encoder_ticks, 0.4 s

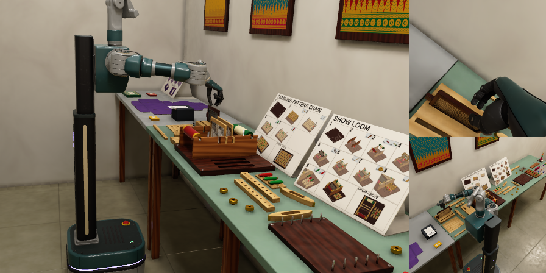R joints 85 19 -88 93 49 -80 76, 602 59 945, 0 0 -100, 100 1 0, 15, tips 15 32 125, 24 61 125, 6 62 126, -10 40 66, -21 39 59. Torso joints 671. Base. Camera -195 -2113 1348, 32 92 -25, 95 -31 5
3013,2267,1043,3110,2607,1136,2916,15,15,32,125,24,61,125,6,62,126,-10,40,66,-21,39,59,671,0,0,2048

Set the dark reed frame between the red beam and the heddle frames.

2987,2268,1032,3107,2580,1150,2928,16,15,31,125,24,63,125,6,63,126,-10,40,66,-21,39,59,671,0,0,2048
